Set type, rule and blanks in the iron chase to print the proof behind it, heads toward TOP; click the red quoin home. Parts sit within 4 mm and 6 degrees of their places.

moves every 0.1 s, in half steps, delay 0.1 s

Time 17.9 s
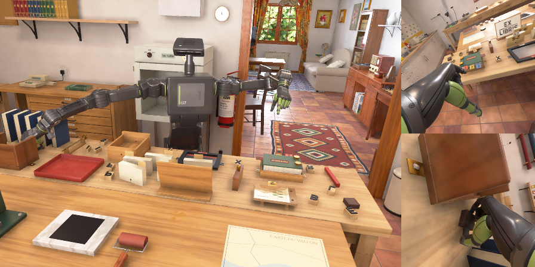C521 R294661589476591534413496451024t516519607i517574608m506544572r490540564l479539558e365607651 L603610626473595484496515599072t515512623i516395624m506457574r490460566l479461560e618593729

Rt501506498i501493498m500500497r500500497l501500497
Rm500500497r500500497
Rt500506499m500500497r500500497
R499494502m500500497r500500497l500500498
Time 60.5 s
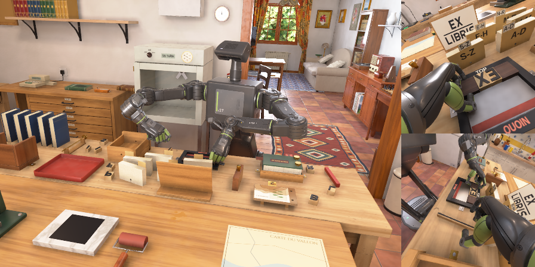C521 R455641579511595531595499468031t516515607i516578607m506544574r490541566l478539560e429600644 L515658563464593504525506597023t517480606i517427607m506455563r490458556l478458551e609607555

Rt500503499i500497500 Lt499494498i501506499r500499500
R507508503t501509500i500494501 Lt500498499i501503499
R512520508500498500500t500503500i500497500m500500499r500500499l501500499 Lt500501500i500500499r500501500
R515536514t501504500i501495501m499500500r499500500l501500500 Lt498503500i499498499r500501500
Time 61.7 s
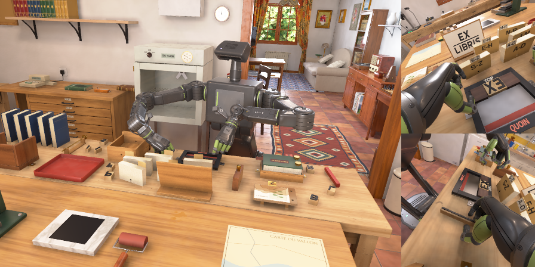C521 R461660584510595531595500470013t517526607i518564608m506544575r490540566l479539559e428607647 L521641560464593501525508596031t516485607i516422608m506456570r490460562l478460556e615597556

Rt500503500i500495500 L596462453496506498500m500500503r500500502
R502498501t500503500i500495500 L606484446498506499500r500500502e629496564
Rt500504500i500495500 L607496447498506499500m500500501r500500502l500500501
Rt500504500i501495500 L607498447496508498500r500500502
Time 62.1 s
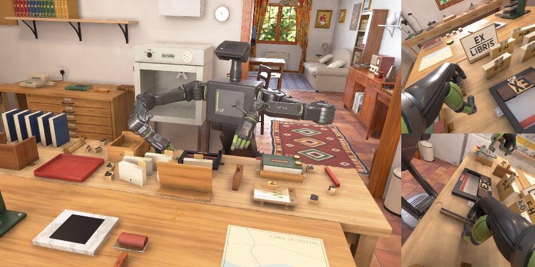C521 R461660584510595531595500470006t517530607i518559608m506544575r490540566l479539559e428608647 L542633549465594500529511595031t516485607i516422608m506456574r490460564l478460558e641593566

Rt500504500i501495500 L607498447496508498500l501500501
Rt500500499i500499499 L608498450498508499500r500500501
Rt500502498i500497497m500500498r500500499l500500499 L610500451499508497500
Rt501504497i501495496m500500497r500500497l500500497 L609498452499510497500l500501501
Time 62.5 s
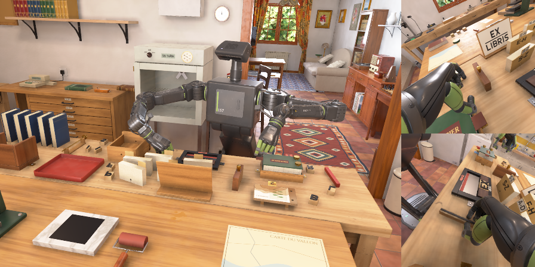C521 R461660584510595531595500470003t517532607i519556609m506544575r490540566l479539559e428608647 L566633537465594501535512593031t516485607i516422608m506456574r490460566l479460559e662596585

Rt501506497i501494497m500500497 L610498455499510497500
Rt501506498i502493497m500500497r500500497 L610498460499510497500
Rm500500497r500500497l501501498 L611498462500510496500
Rm500500497l501501498 L612502465502510496500
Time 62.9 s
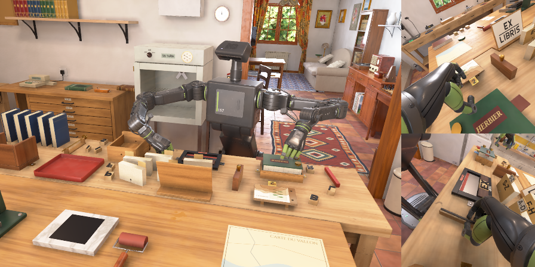C521 R461660584510595531595500470002t518533606i519556608m506544571r490540563l479539557e428608647 L591633527467594503541512590031t516485607i516422608m506456574r490460566l479461560e671597600

Rt500505497i500493496m500500497r500500497l501501498 L611506467502510496500
Rm500500497r500501497l500500498e501500498 L611514467502510496500e506508512
L610522470503510495500
Rm500500497r500501497l500500498 L605530470503508495500
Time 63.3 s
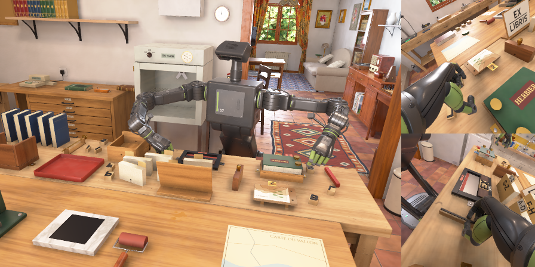C521 R461660584510595531595500470002t518534607i518556609m506544567r490541559l479540554e428608647 L616636518470595507548509587031t516485607i516422608m506456574r490460566l479461560e674598605

L601536470503508495500
Rm500500497r500501498l500501498 L587534475502508496500
L575528478
L554520484500502496500
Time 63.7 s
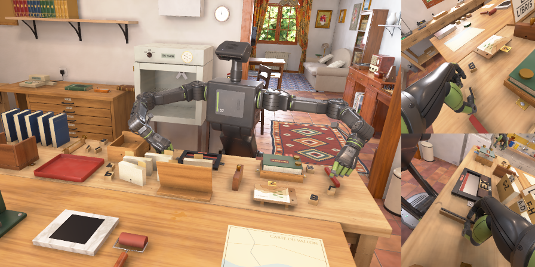C521 R461660584510595531595500470002t518534607i518556609m506544564r490542557l478541552e428608647 L638644512473596511553506585031t516485607i516422608m506456574r490460566l479461560e672598602

Rm500501499r500501499 L536514489500502496500
L518506495
L506500501
L499496502500500500500
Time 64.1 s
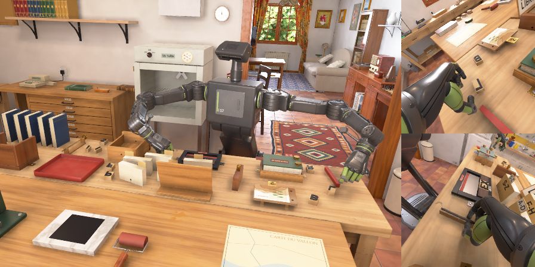C521 R461660584510595531595500470002t518534607i518556609m506545563r490543556l478541551e428608647 L645647509474596511554505584031t516485607i516422608m506456574r490460566l479461560e671598598

L499496502
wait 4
R496498503 L496496505
hold
hold
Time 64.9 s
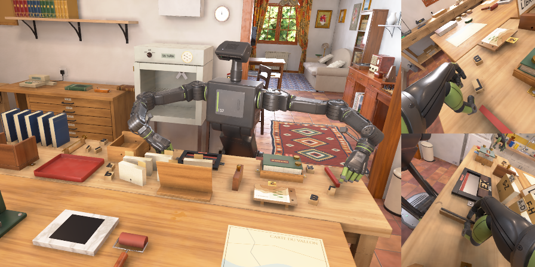C521 R461660584510595531595500470002t518534607i518556609m506545563r490543556l478541551e428608647 L645647510474596511554505584031t516485607i516422608m506456574r490460566l479461560e671598598

hold
R505482503
R510466503500502500500
R518458500497514496500
R528456498497528492500
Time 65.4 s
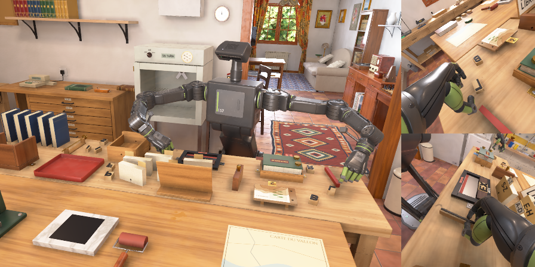C521 R462657584510595531595500469002t518534607i518556609m506545563r490543556l478541551e428606648 L645647509474596511554505584031t516485607i516422608m506456574r490460566l479461560e671598598

R532458498497538492500
R537462498496544494500
R541470497496548494500
R541480497496550494500e487488547
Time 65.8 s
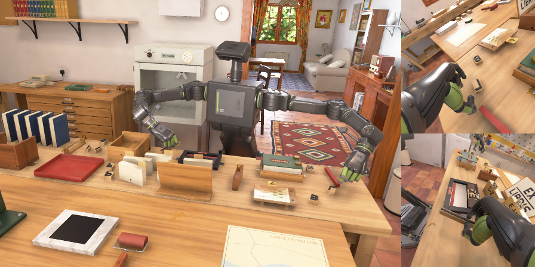C521 R470648582522595524583495445002t518534607i518556609m506545563r490543556l478541551e425604656 L645647510474596511554505584031t516485607i516422608m506456574r490460566l479461560e671598598

R541488497497550496500e489484541
R542492496498550499500e492482531
R542498496499550497500t500504498i502492495e495482520
R543500498499550497500e498486514
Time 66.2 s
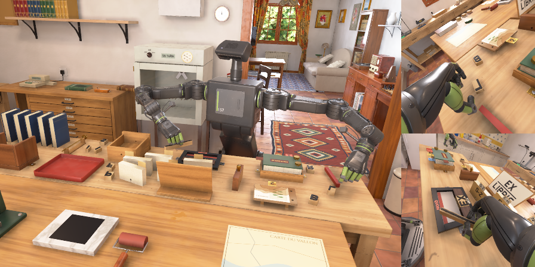C521 R480645580530595511556492418002t518534607i518556609m506545563r490543556l478541551e422601664 L645647510474596511554505584031t516485607i516422608m506456574r490460566l479461560e671597598

R545502499501550498500e501486498
R546508497503550499500e503496484 Le500502500
R548514496503550499500e509518467
R550512493503550499500
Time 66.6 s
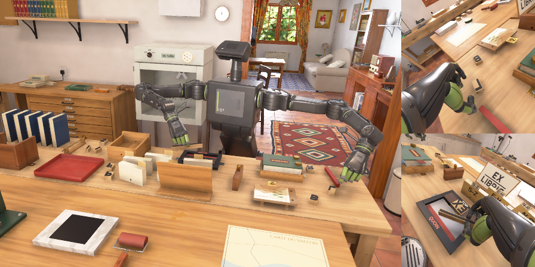C521 R490646579532595500523492403002t518534607i519556609m506545563r490543556l478541551e422599664 L645647510474596511554505584031t516485607i516422608m506456574r490460566l479461560e671597598

R545512493504544500500
R541512493504536500500
R534512494503526499500
R526510497503518499500
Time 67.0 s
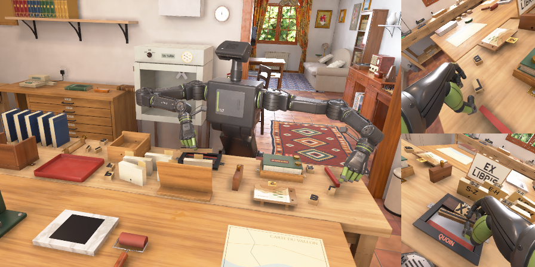C521 R501649577531595492490495401002t518534607i519556609m506545563r490543556l478541551e426604652 L645647510474596511554505584031t516485607i516422608m506456574r490460566l479461560e671598598

R513504500503510499500
R504500502
hold
hold
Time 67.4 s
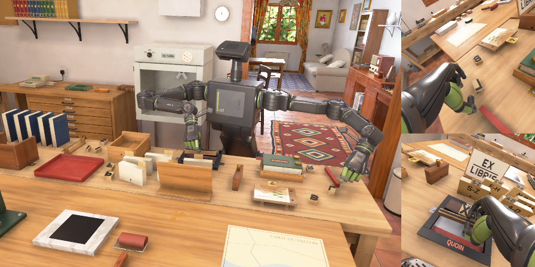C521 R504651576531595491482496402002t518534607i519556609m506545563r490543556l478541551e428606647 L645647510474596511554505584031t516485607i516422608m506456574r490460566l479461560e671598598

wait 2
R497502501499502502500
R496508498499506502500
R498510499500508504500
R498508499498508504500
